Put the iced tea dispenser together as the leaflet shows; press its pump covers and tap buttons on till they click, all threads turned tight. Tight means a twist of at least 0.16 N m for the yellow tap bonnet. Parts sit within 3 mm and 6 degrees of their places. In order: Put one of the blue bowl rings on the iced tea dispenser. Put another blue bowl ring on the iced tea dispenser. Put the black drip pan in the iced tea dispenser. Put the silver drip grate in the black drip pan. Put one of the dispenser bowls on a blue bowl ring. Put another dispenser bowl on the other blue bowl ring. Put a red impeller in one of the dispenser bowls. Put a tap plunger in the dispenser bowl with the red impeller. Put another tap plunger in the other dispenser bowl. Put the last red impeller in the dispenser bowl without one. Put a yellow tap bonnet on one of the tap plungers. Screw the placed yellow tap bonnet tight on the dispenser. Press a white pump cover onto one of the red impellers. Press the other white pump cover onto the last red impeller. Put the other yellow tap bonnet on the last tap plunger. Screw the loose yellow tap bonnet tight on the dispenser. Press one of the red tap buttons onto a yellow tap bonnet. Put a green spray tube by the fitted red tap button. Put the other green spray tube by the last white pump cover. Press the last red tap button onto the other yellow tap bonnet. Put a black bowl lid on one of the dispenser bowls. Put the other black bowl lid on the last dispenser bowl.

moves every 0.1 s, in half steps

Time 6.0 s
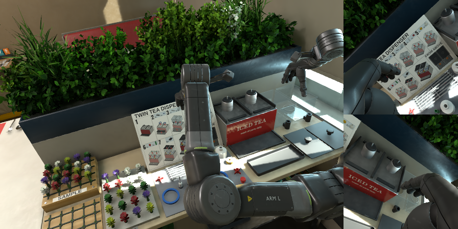C534 R604615451500600500479500598096t515488623i521606624m504606625r487607622l472604602e687584433 L504611415500600500522500402096t515512623i521394624m504394625r487393622l472396602e508604325

R502498500 L502498500
B500503502
B500510507
B500519514
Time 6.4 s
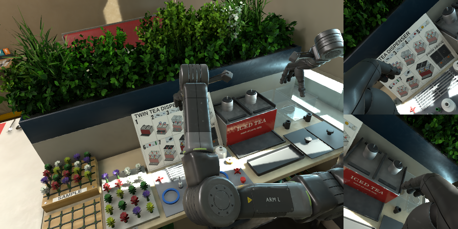C534 R602615451499600500478500598096t515488623i521606624m504606625r487607622l472604602e684584433 L503611413500600500523500403096t515512623i521394624m504394625r487393622l472396602e506604324

L495500497 B499528520
B499537526
B499544531
B499550535
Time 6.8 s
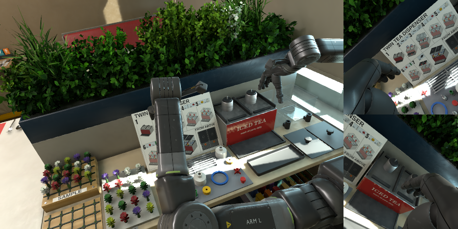C534 R575615442500600500469500595096t515488623i521606624m504606625r487607622l472604602e663584432 L479611396500600500531500405096t515512623i521394624m504394625r487393622l472396602e494604310

B498553537
R504498499 B498555538
B498555539
B498552537
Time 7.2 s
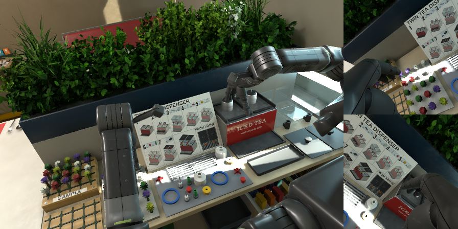C534 R540615427500600500458500591096t515488623i521606624m504606625r487607622l472604602e630584428 L451612370500600500542500409096t515512623i521394624m504394625r487393622l472396602e476604287

B498550536
B498545532
B499538527
B500530521
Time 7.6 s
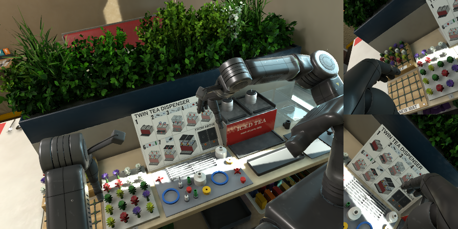C534 R515615413500600500450500587096t515488623i521606624m504606625r487607622l472604602e604584422 L432612348500600500550500414096t515512623i521394624m504394625r487393622l472396602e464604266

B500522516
B500513509
hold
hold
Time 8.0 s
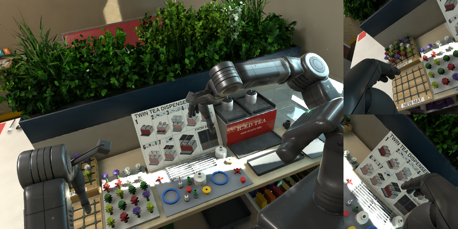C534 R510615409500600500448500585096t515488623i521606624m504606625r487607622l472604602e595584419 L427611342500600500552500415096t515512623i521394624m504394625r487393622l472396602e460604259

hold
hold
hold
hold
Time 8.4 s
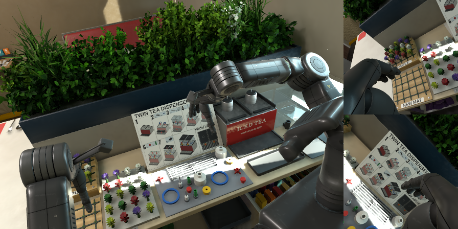C534 R510615409500600500448500585096t515488623i521606624m504606625r487607622l472604602e595584419 L428611342500600500552500415096t515512623i521394624m504394625r487393622l472396602e460604259

hold
hold
hold
hold
